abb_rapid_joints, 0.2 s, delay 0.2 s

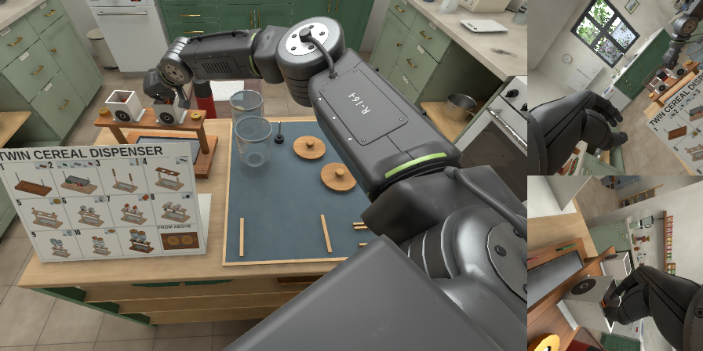R joints 97 20 -117 55 95 -25 -27, 756 -123 233, 49 -27 -83, 52 85 4, 6, tips 13 26 105, 13 52 105, 6 36 62, -8 34 55, -18 33 50. L joints 117 73 -94 96 103 -52 -9, 572 331 455, 36 -11 -93, -79 50 -36, 16, tips 13 -25 105, 20 -53 105, 5 -54 106, -8 -34 55, -18 -33 50. Torso joints 849. Base. Head -33 52. Camera 118 -39 632, 52 -33 -79, -54 -84 0
T_ROB_R: MoveAbsJ [97.3,19.6,-116.9,55.3,94.7,-24.9,-27.3], vmax, fine, tool0;
T_ROB_R: g_MoveTo 5.8;
T_ROB_R: Set_thumb [12.8,25.9,104.8];
T_ROB_R: Set_index [13.0,52.2,105.3];
T_ROB_R: Set_middle [5.5,36.3,62.5];
T_ROB_R: Set_ring [-8.3,33.8,55.4];
T_ROB_R: Set_little [-17.8,32.8,49.9];
T_ROB_L: MoveAbsJ [116.7,72.9,-94.1,96.0,102.8,-51.8,-8.8], vmax, fine, tool0;
T_ROB_L: g_MoveTo 16.2;
T_ROB_L: Set_thumb [12.9,-24.7,104.6];
T_ROB_L: Set_index [19.7,-53.2,105.3];
T_ROB_L: Set_middle [5.3,-53.8,105.6];
T_ROB_L: Set_ring [-7.9,-34.0,55.3];
T_ROB_L: Set_little [-17.7,-33.0,50.2];
Set_torso [848.9];
Set_base [0.0,0.0,0.0];
Set_head [-32.5,52.0];

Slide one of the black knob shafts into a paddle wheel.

T_ROB_R: MoveAbsJ [100.4,20.6,-115.1,56.8,95.5,-28.5,-28.0], vmax, fine, tool0;
T_ROB_R: Set_thumb [12.7,26.0,104.9];
T_ROB_R: Set_index [12.7,52.3,105.5];
T_ROB_R: Set_middle [5.5,36.3,62.6];
T_ROB_R: Set_ring [-8.4,33.9,55.2];
T_ROB_R: Set_little [-17.7,32.3,50.3];
T_ROB_L: g_MoveTo 16.7;
T_ROB_L: Set_thumb [12.9,-24.5,104.6];
T_ROB_L: Set_index [20.2,-52.9,105.3];
T_ROB_L: Set_middle [5.2,-53.5,105.5];
T_ROB_L: Set_ring [-7.9,-34.0,55.4];
T_ROB_L: Set_little [-17.5,-33.1,50.2];
